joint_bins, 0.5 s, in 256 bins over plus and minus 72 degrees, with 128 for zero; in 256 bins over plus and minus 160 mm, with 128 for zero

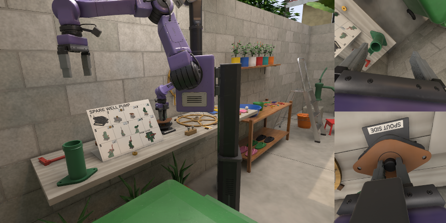R joints 141 91 13 130 -85 -84 -79, 344 -344 896, 1 0 -100, 56 83 0, 27. L joints 163 -17 -43 97 54 -98 -14, 425 405 1273, 0 0 -100, 0 100 0, 94. Torso joints 825. Base. Camera -51 998 1282, 25 -94 -23, -97 -24 -5

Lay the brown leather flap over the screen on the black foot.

123 119 127 126 125 140 127 30 128 128 128 128 128 128 128 255 128 128 128 128
